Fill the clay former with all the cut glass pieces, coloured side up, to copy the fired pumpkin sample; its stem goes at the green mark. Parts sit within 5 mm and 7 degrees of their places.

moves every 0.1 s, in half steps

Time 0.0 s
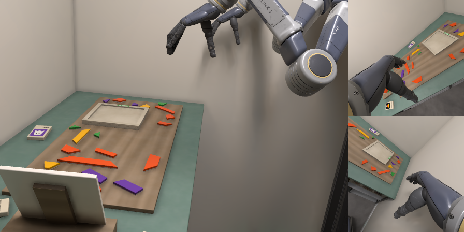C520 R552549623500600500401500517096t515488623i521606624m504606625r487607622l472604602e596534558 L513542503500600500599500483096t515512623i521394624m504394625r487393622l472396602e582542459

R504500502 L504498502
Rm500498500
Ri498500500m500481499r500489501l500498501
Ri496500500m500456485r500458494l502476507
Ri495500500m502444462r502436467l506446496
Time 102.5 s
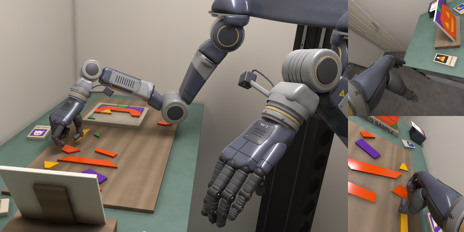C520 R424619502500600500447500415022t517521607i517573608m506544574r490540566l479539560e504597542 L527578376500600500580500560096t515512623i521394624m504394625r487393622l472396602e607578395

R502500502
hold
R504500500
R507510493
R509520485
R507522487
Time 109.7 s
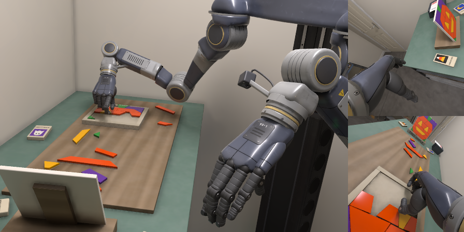C520 R445614562506600499491500400023t517520606i516573608m507543569r490541560l478540555e510588577 L527577376500600500580500560096t515512623i521394624m504394625r487393622l472396602e607577395

R467496397m500501504r500499505l501498503
R467496399500500504500m500501503r500499505
R467498399r500500502l501499503
R469498399r500500501
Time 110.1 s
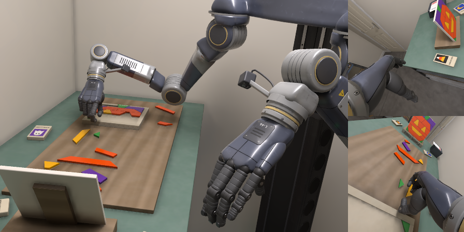C520 R437614539504600499490500400023t517520606i517573608m507544574r490540565l479538558e505589569 L527578376500600500580500560096t515512623i521394624m504394625r487393622l472396602e607577395

R469498399500500502500
R467500401500500504500l500501501
R467500401
R467500401500502504500
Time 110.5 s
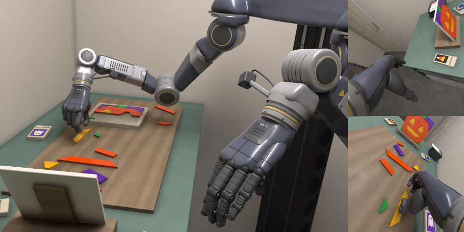C520 R430614517503600500490500400023t517520606i517573608m507544574r490540566l479539559e497587561 L527578376500600500580500560096t515512623i521394624m504394625r487393622l472396602e607578395

R467502399
R467504399500500504500
R467504399
R467506401500500504500
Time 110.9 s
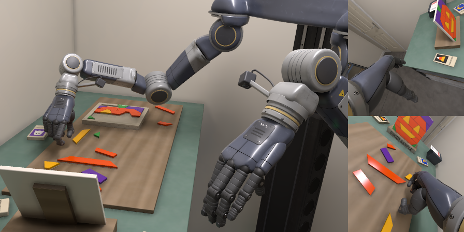C520 R423615494502600500490500400023t517520606i517573608m507544574r490540566l479539559e488583551 L527578376500600500580500560096t515512623i521394624m504394625r487393622l472396602e607578395

R469510405
R475514423
R481516446500500504500
R490510475
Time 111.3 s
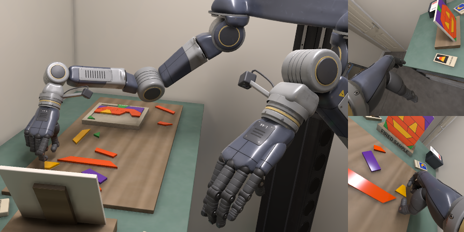C520 R417618476501600500490500400023t517520606i517573608m507544574r490540566l479539559e482577540 L527578375500600500580500560096t515512623i521394624m504394625r487393622l472396602e607578395

R499502494
hold
hold
hold
